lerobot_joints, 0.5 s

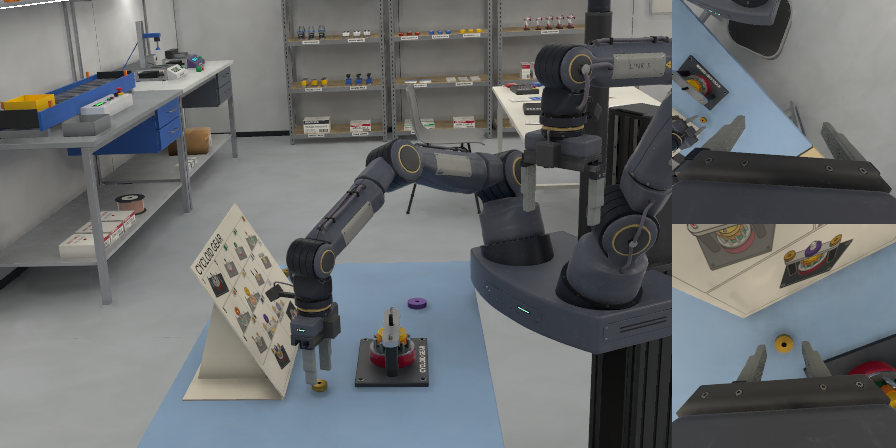R joints -20 81 6 39 -26 70 -100, 622 47 41, -1 0 -100, -73 -68 0, 51. L joints -21 -12 -22 97 -25 93 16, 311 351 382, 0 0 -100, -31 95 0, 110. Torso joints 583. Base. Camera 1111 1427 775, -35 -89 -29, -92 38 -5
{"right_j1.pos": -19.8, "right_j2.pos": 81.2, "right_j3.pos": 6.4, "right_j4.pos": 38.6, "right_j5.pos": -26.4, "right_j6.pos": 70.2, "right_j7.pos": -100.3, "right_grip.pos": 46, "left_j1.pos": -20.7, "left_j2.pos": -11.5, "left_j3.pos": -21.6, "left_j4.pos": 96.7, "left_j5.pos": -24.5, "left_j6.pos": 93.2, "left_j7.pos": 15.9, "left_grip.pos": 100, "t1.pos": 583.2, "forward.pos": 0.0, "left.pos": 0.0, "turn_left.pos": 0.0}

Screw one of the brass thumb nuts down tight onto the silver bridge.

{"right_j1.pos": -19.3, "right_j2.pos": 83.9, "right_j3.pos": 6.1, "right_j4.pos": 37.6, "right_j5.pos": -26.6, "right_j6.pos": 68.4, "right_j7.pos": -100.4, "right_grip.pos": 46, "left_j1.pos": -20.7, "left_j2.pos": -11.5, "left_j3.pos": -21.6, "left_j4.pos": 96.7, "left_j5.pos": -24.5, "left_j6.pos": 93.3, "left_j7.pos": 15.9, "left_grip.pos": 100, "t1.pos": 583.2, "forward.pos": 0.0, "left.pos": 0.0, "turn_left.pos": 0.0}
